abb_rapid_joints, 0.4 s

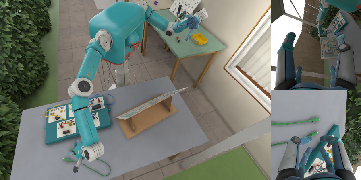R joints 35 84 -72 44 -91 90 2, 175 -791 72, -65 -13 -75, -66 59 47, 33, tips 0 -23 123, 23 0 123, 0 23 123, -23 0 123. L joints 55 24 -2 88 118 -88 22, 455 89 431, -28 -96 -7, -86 28 -42, 126, tips 0 73 123, 73 0 123, 0 -73 123, -73 0 123. Torso joints 440. Base. Camera 526 -816 880, -25 54 -80, 89 45 3
T_ROB_R: MoveAbsJ [35.3,83.6,-72.5,43.6,-91.1,90.4,1.8], vmax, fine, tool0;
T_ROB_R: g_MoveTo 33.2;
T_ROB_R: Set_thumb [0.0,-23.1,123.3];
T_ROB_R: Set_index [23.5,0.0,123.1];
T_ROB_R: Set_middle [0.0,23.5,123.2];
T_ROB_R: Set_ring [-23.5,0.0,123.2];
T_ROB_L: MoveAbsJ [54.9,24.5,-2.5,87.6,117.6,-88.1,22.1], vmax, fine, tool0;
T_ROB_L: g_MoveTo 126.1;
T_ROB_L: Set_thumb [0.0,72.7,123.1];
T_ROB_L: Set_index [72.8,0.0,123.1];
T_ROB_L: Set_middle [0.0,-72.8,123.1];
T_ROB_L: Set_ring [-72.8,0.0,123.1];
Set_torso [440.3];
Set_base [0.0,0.0,0.0];

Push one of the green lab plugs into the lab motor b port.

T_ROB_R: MoveAbsJ [29.3,84.4,-72.9,47.0,-89.8,84.4,2.5], vmax, fine, tool0;
T_ROB_R: g_MoveTo 33.6;
T_ROB_R: Set_index [23.6,0.0,122.8];
T_ROB_R: Set_middle [0.0,23.6,122.9];
T_ROB_R: Set_ring [-23.1,0.0,123.0];
T_ROB_L: MoveAbsJ [54.9,24.5,-2.5,87.5,117.6,-88.1,22.0], vmax, fine, tool0;
